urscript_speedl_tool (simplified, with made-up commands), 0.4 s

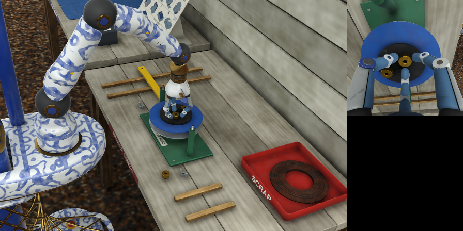R 63 923 1230, 0 100 0, -96 0 27, 33, tips 0 -24 146, 21 12 147, -21 12 146. Base. Camera 1063, 4 61 79, 100 -6 0

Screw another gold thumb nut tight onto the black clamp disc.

speedl(in_tool([-0.001, 0.000, 0.007, 0.00, 0.00, -0.58]), a=5)
rq_move(196)
set_thumb([0.000, 0.000, 0.000])
set_index([0.000, 0.000, 0.000])
set_middle([0.000, 0.000, 0.000])
set_base([0.000, 0.000, 0.000])
